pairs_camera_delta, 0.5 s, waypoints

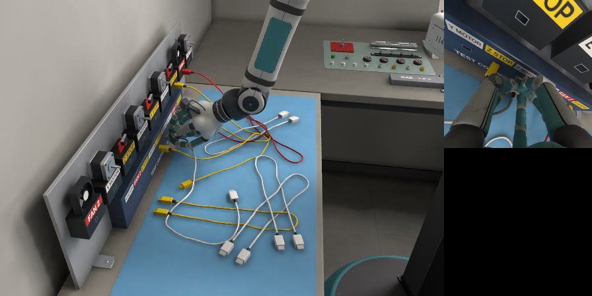R -129 -37 1123, -81 35 47, 38 -31 87, 8, tips 0 -9 143, 6 -1 141, 6 9 144, -2 16 144, -11 -11 145. Camera 688, -1 -81 -59

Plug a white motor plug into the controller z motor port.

position x=-10 y=+0 z=+2 rotation rx=+0.0 ry=+0.3 rz=-0.3 grip=+31 thumb thumb_x=+0 thumb_y=+30 thumb_z=-28 index index_x=-36 index_y=+10 index_z=-42 middle middle_x=-25 middle_y=-35 middle_z=-47 ring ring_x=+20 ring_y=-40 ring_z=-47 little little_x=+41 little_y=+24 little_z=-50
